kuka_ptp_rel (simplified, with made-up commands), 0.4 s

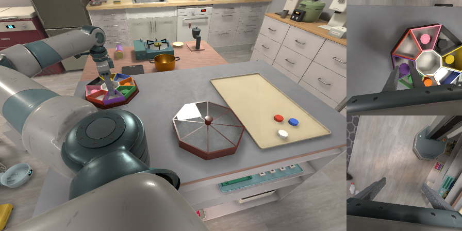R joints -13 125 28 117 -55 85 -142, 437 -394 294, 0 0 -100, 0 100 0, 128. L joints 90 125 -90 95 90 -90 -35, 124 806 66, 0 0 -100, 9 100 0, 35. Torso joints 646. Base. Head 62 44. Camera 90 74 537, 34 63 -70, 88 -47 0

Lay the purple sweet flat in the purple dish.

L: PTP_REL {A1 0.16, A2 -0.02, A3 -0.85, A4 0.01, A5 -0.17, A6 0.63, A7 -0.49}
L: GRIP(33.3)
